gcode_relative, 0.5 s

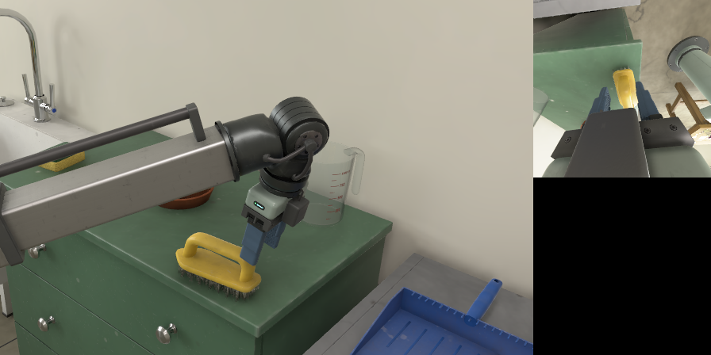R 959 213 106, -16 19 -97, -65 -76 -4, 47. Camera 847 -559 591, 13 89 -43, 99 -12 6

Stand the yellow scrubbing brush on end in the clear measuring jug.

G91 G1 X-8.1 Y5.8 Z-35.1 A-0.7 B2.3 C0.3 S47.1
